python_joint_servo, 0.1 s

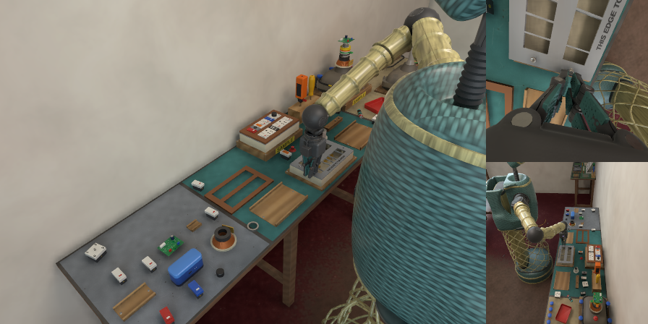R joints 114 73 36 136 -108 -64 -15, 455 -342 74, 0 1 -100, -98 18 0, 8. Torso joints 716. Camera 63 655 933, 46 -65 -61, -84 -54 -6
arm.servo_j([1.988, 1.270, 0.628, 2.379, -1.890, -1.110, -0.262])
arm.gripper.move(0.008)
torso.move(0.716)

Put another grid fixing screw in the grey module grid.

arm.servo_j([1.975, 1.260, 0.622, 2.373, -1.907, -1.100, -0.252])
arm.gripper.move(0.000)
